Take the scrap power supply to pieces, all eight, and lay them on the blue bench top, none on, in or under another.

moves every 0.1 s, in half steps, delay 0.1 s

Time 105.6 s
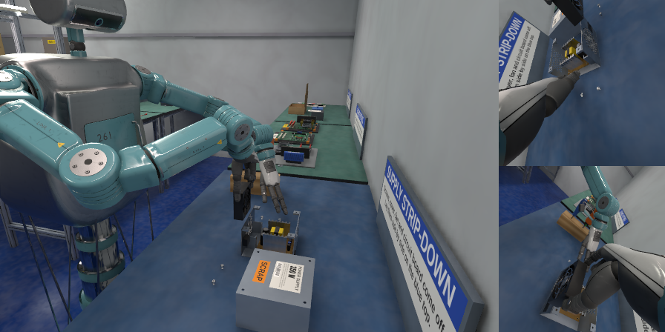C520 R493582429501600499538500593051t515502624i515592626m507545563e428552366 L519612484509597523467481593028t555396574i527357597m504349605e465547552

R418502446
R420502445501498502500
R420502445
R431520453
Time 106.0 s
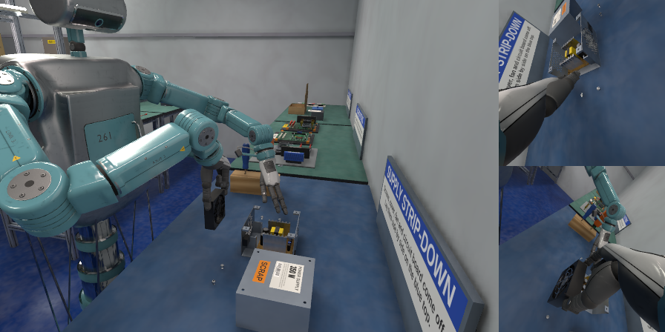C520 R478582419501600500538500593051t515502624i515592626m507545563e417553354 L519612485509597523467481593028t555396574i527357597m504349605e465547552

R447550464
R468574479
R487588492
R499584498
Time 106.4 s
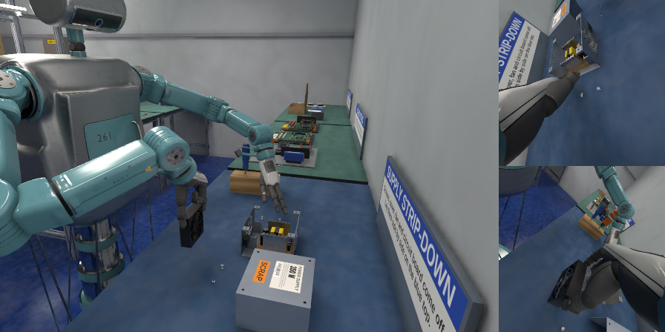C520 R466593411500600500537500593051t515502624i515592626m507545563e402559347 L519612485509597523467481593028t555396574i527357597m504349605e465547552

R501568502
R500546500
R500528500
R500514500
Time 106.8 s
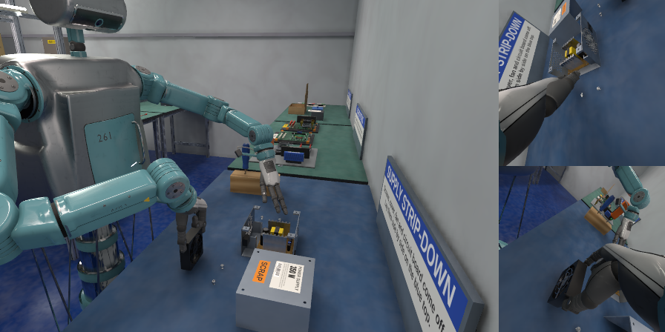C520 R466606411500600500537500593051t515502624i515592626m507545563e401562349 L519612485509597523467481593028t555396574i527357597m504349605e465547552

hold
hold
R500500500
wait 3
Rt501514500i500487500
Rt500502500i500498500
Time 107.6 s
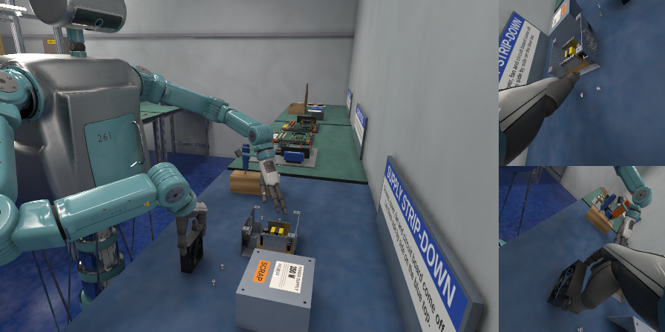C520 R466607411500600500537500593051t515502624i515592626m507545563e400563349 L519612485509597523467481593028t555396574i527357597m504349605e465547552

Rt500499500i500501500
Rt500498500i500501500
Rt500498500i500502500
Rt500498500i500502500
Rt500493500i500507500m500499503
Rt500492500i500507500m500499507
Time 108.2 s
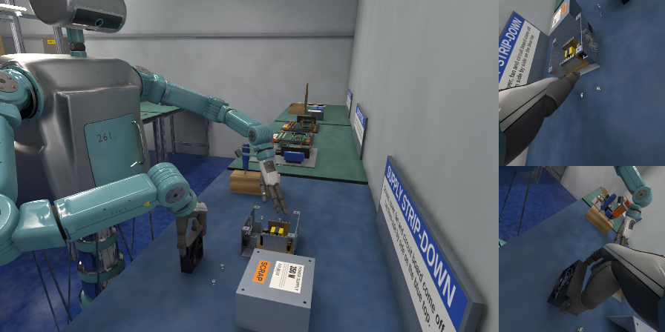C520 R466607411500600500537500593057t515498624i515596625m507545563e400563349 L519612485509597523467481593028t555396574i527357597m504349605e465547552

Rt500494500m500498507
Rm500500506
R500492500m500500505
R500474500
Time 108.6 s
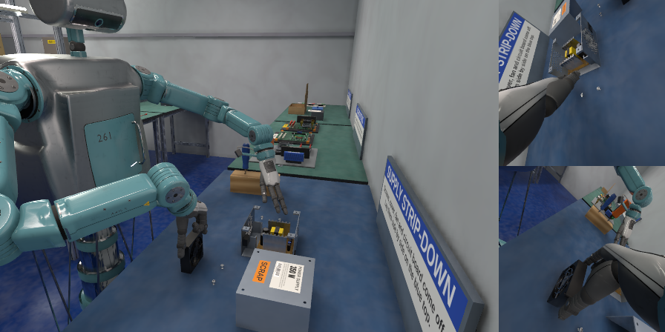C520 R466607411500600500537500593066t515491624i515601625m507543571e401563349 L519612485509597523467481593028t555396574i527357597m504349605e465547552

R512458505499500496500
R539454517497498490500
R566460530495496483500m500500501
R583476537493494477500
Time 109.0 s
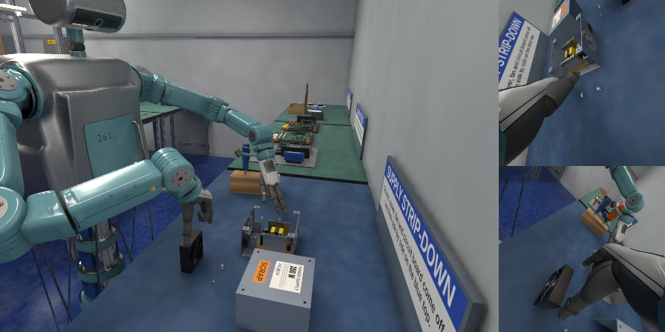C520 R472599413505600498536500593066t515491624i515601625m507543574e404561349 L519612485509597523467481593028t555396574i527357597m504349605e465547552

R590490539492494473500
R590496539492494473500
R590498541492494473500
R590500541492494473500
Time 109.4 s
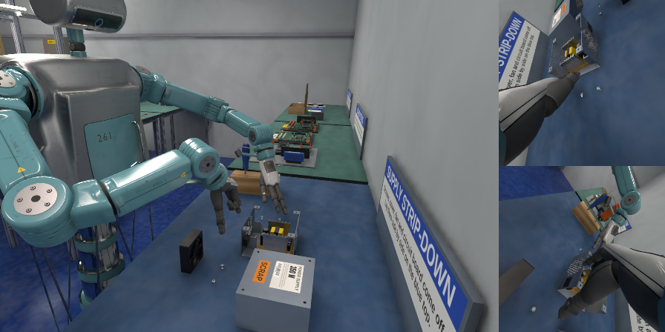C520 R491596421523597493532499595066t515491624i515601625m506543574e416560359 L519612485509597523467481593028t555396574i527357597m504349605e466547552

R590500541492494473500
R590500539492494473500
R585500536492494475500
R568500529493496479500
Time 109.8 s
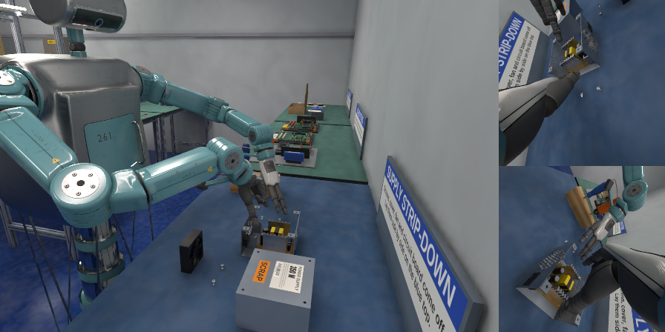C520 R511596430540591489527500596066t515491624i515601625m506543574e427558371 L519612485509597523467481593028t555396574i527357597m504349605e466547552

R544500520495498485500
R521500508
hold
hold
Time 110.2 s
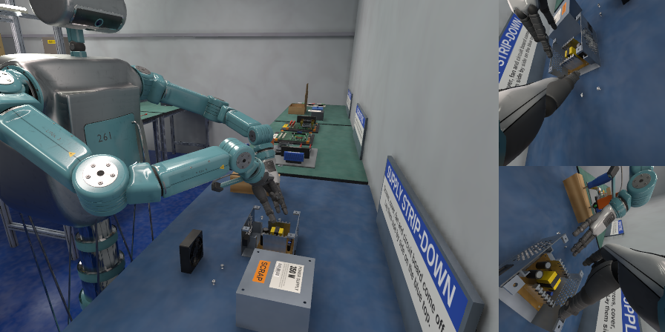C520 R519596433548587487526500597066t515491624i515601625m506543574e432557379 L519612485509597523467481593028t555396574i527357597m504349605e466547552

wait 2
Ri502502500m499501508
Rt500498499i504504499m498507527
Rt500497499i505504499m498533546
Ri504504499m498557542
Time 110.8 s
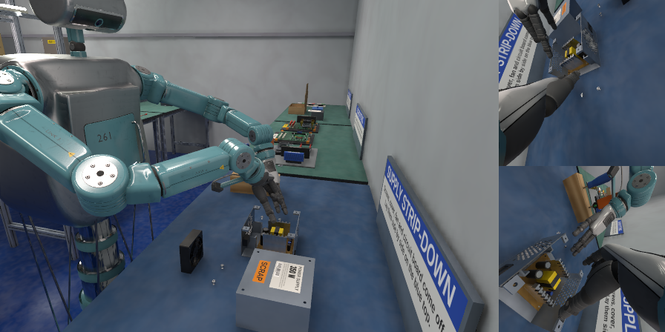C520 R519596433548587487526500597068t515491624i518603625m506545592e431557379 L519612485509597523467481593028t555396574i527357597m504349605e465547552

Rm498548525
Rm501532505
Rm501516499
hold
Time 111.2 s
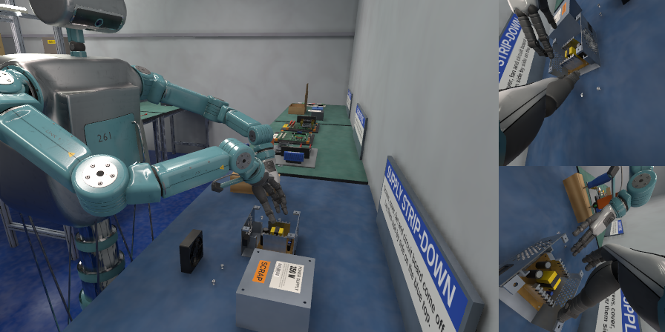C520 R519596433548587487526500597096t515488623i521606624m503599626e431557379 L519612485509597523467481593028t555396574i527357597m504349605e465547552

hold
hold
R500516500t500504501i500495501m500496500 L498508488
R500534500t500509502i500496501m500498500 L494518475499500498500
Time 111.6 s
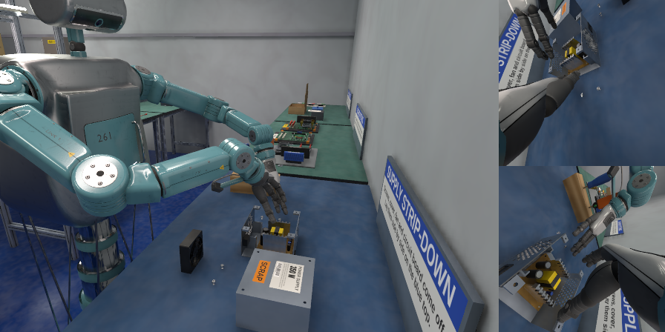C520 R519596433548587487526500597096t515488623i521606624m504606625e431557379 L519612485509597523467481593028t555396574i527357597m504349605e465547552

R500552500500498500500t500503501i501499500m500498500 L489530459
R502562499i501500500m500498500 L487536452
R500558500 L489538457
R500546500 L493536471
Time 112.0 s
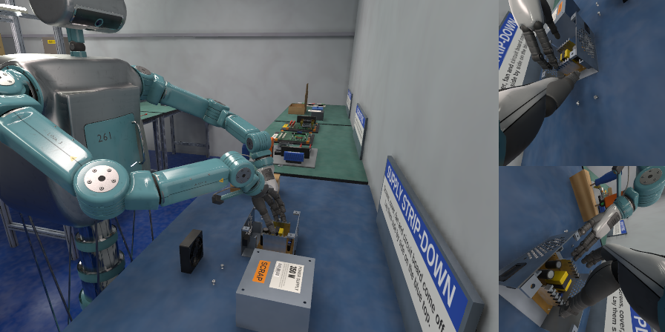C520 R519606433548587488525500597096t515492624i521603625m504604625e430560381 L517618477510597523467482593028t555396574i527357597m504349605e466550546

R500532500 L496534487
R500522500 L499532496
L499536503500500500500
L499540503m501499499
